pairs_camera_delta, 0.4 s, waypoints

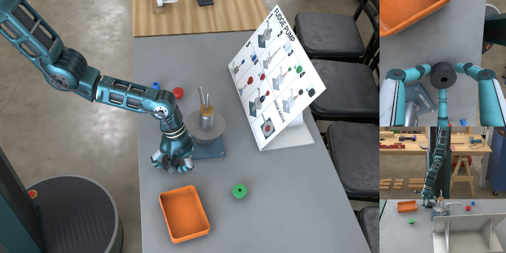R -57 108 1202, -18 53 83, -77 -60 21, 59, tips 0 -37 151, 32 19 152, -34 20 152. Base. Camera 1817, 2 -64 -77

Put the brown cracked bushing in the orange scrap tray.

position x=+50 y=-120 z=-76 rotation rx=-3.0 ry=+0.7 rz=-6.1 grip=+7 thumb thumb_x=+0 thumb_y=-5 thumb_z=+1 index index_x=+3 index_y=+2 index_z=+1 middle middle_x=-2 middle_y=+1 middle_z=+1 | base forward=+0 left=+0 turn_left=+0.0
